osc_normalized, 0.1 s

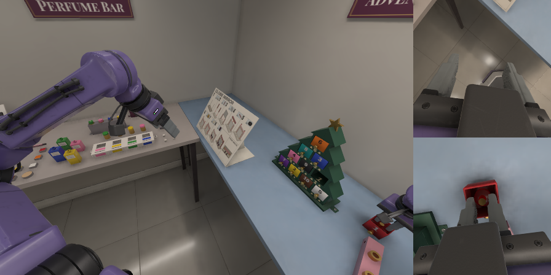R 574 -462 910, 18 -17 -97, -70 -71 0, 21. L 439 299 1199, 45 -12 -88, -25 -97 0, 72. Base. Camera 129 33 1469, 72 30 -62, 38 -93 0

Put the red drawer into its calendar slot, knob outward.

[-0.001, 0.002, 0.001, 0.000, 0.000, 0.000, 0.55, 0.000, 0.000, 0.000, 0.000, 0.000, 0.000, -0.53, 0.000, 0.000, 0.000]
